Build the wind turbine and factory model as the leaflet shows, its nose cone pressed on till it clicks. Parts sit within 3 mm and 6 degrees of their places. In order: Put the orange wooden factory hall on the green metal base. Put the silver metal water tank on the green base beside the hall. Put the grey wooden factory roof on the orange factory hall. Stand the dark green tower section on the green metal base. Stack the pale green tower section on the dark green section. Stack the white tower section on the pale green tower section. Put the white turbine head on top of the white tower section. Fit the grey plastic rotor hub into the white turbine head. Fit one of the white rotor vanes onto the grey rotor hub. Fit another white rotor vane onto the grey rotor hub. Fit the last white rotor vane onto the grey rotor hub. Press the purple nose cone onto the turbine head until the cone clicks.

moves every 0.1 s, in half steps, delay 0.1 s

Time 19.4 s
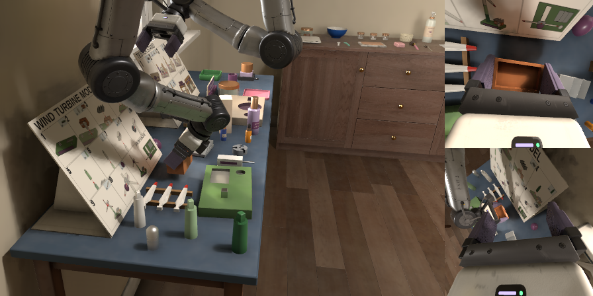C526 R455566540461565435414500551094e544561539 L473633510444581516516492598080e448557450

L508486499515472476500
L511486498515472476500
L511486496514470478500
L511486496512470477500
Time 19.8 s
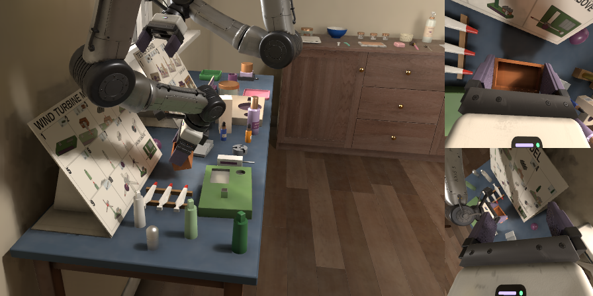C526 R455566540461565435414500551094e544561539 L474630509456588515493480598080e447557443

L512486497511470478500
L514486495511468478500
L516488495510468477500
L514488495508468479500e504502478
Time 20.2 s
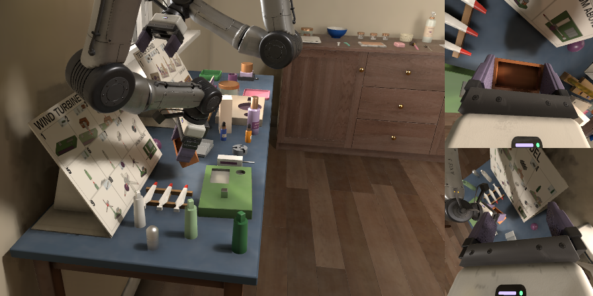C526 R455566540461565435414500551094e544561539 L477627508467593514467475591080e449558437

L514488495507468478500
L514486495506468479500
L516486495504468478500
L516488495504466478500
